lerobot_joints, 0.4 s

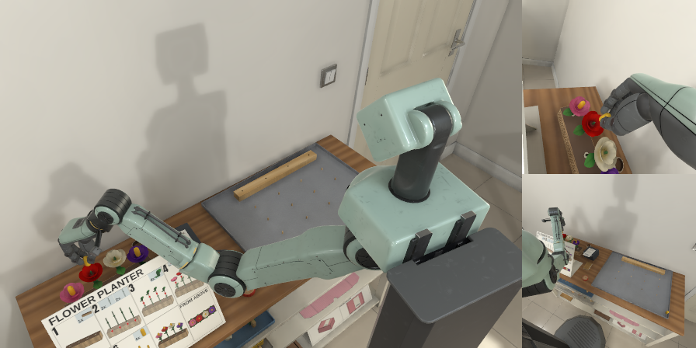R joints -52 47 82 0 -89 -3, 524 603 247, 6 3 -100, 58 81 6, 7, tips 20 42 149, 31 67 150, 8 69 150, -13 49 73. Torso joints 635. Base. Camera -337 438 1215, 68 -30 -67, -41 -91 -1
{"j1.pos": -52.2, "j2.pos": 47.3, "j3.pos": 82.2, "j4.pos": 0.4, "j5.pos": -89.1, "j6.pos": -2.9, "grip.pos": 6, "thumb_x.pos": 20.1, "thumb_y.pos": 42.1, "thumb_z.pos": 148.9, "index_x.pos": 30.7, "index_y.pos": 66.9, "index_z.pos": 150.3, "middle_x.pos": 7.7, "middle_y.pos": 68.5, "middle_z.pos": 150.0, "ring_x.pos": -13.3, "ring_y.pos": 49.4, "ring_z.pos": 73.3, "t1.pos": 634.6, "forward.pos": 0.0, "left.pos": 0.0, "turn_left.pos": 0.0}

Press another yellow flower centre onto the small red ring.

{"j1.pos": -52.8, "j2.pos": 45.8, "j3.pos": 81.8, "j4.pos": -0.4, "j5.pos": -87.0, "j6.pos": -2.7, "grip.pos": 0, "thumb_x.pos": 21.4, "thumb_y.pos": 47.8, "thumb_z.pos": 147.9, "index_x.pos": 30.9, "index_y.pos": 63.2, "index_z.pos": 149.5, "middle_x.pos": 8.3, "middle_y.pos": 65.0, "middle_z.pos": 148.3, "ring_x.pos": -13.3, "ring_y.pos": 49.4, "ring_z.pos": 73.2, "t1.pos": 634.7, "forward.pos": 0.0, "left.pos": 0.0, "turn_left.pos": 0.0}
